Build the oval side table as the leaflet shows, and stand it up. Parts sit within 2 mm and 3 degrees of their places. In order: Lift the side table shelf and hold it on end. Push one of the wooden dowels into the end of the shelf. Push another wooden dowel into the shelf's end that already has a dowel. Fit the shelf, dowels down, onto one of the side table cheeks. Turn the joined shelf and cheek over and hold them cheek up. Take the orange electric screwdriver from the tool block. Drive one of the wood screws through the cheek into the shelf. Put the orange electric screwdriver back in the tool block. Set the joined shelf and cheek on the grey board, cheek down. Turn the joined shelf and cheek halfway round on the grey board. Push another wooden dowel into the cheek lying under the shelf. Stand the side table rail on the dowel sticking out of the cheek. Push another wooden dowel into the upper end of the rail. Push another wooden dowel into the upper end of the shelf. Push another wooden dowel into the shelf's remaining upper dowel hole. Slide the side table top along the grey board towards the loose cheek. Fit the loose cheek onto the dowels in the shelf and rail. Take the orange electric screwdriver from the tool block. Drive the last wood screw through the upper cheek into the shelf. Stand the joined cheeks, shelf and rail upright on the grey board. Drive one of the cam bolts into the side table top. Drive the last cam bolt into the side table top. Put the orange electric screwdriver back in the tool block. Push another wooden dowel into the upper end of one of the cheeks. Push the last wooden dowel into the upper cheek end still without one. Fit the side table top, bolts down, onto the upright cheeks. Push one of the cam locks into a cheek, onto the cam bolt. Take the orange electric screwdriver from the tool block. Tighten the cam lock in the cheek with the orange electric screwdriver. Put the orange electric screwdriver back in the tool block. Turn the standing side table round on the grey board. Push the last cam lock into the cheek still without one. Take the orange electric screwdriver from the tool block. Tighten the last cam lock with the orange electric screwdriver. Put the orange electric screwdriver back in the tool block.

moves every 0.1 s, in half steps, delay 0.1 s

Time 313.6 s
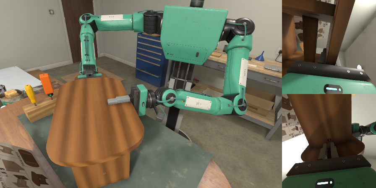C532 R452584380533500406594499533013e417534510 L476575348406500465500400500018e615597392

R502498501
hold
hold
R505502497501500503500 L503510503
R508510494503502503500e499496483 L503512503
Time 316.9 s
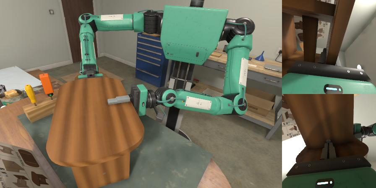C532 R454582377533502405595500533003e417534508 L476575348406499466501400500018e615597392

hold
R506498495
R508498488
R508498482
R509498480
R510498480
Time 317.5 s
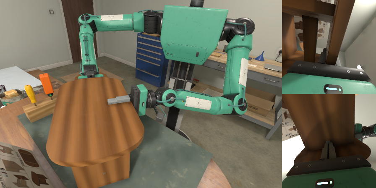C532 R455582374532502405595500532004e417534505 L476575348406499465501400500018e615597392

R512498475
R512500475
hold
R516500478
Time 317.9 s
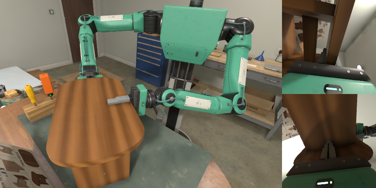C532 R454582374532501405595500532003e418535504 L476575348406499465501400500018e615597392

hold
hold
L502514507
hold
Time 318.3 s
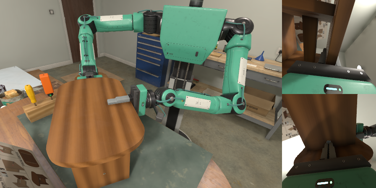C532 R454582374532501405595500532003e418535503 L476575348407499464501400500018e615597393

R515500486
R510500495
R506502502
R501504509
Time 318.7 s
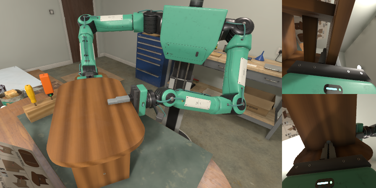C532 R454582374533501406594500533003e418534504 L476575348406499465501400500018e615597393

R499512510
R499516508
R503512499
R507502492
